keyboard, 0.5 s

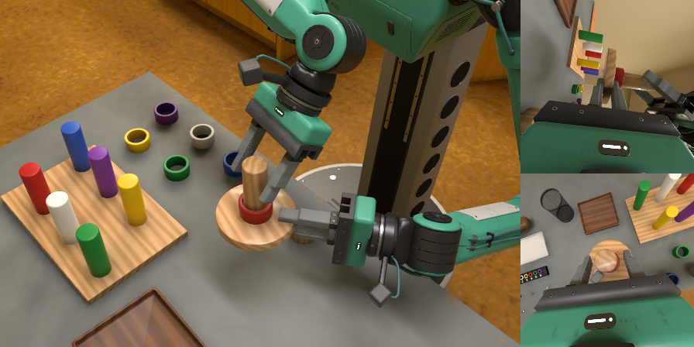R -8 567 522, -46 83 -32, -57 0 82, 60. L 39 646 510, -98 0 20, 0 -100 0, 15. Camera 791, 0 73 68, 100 0 0

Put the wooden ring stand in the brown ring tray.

R> r2 j1 L> x15
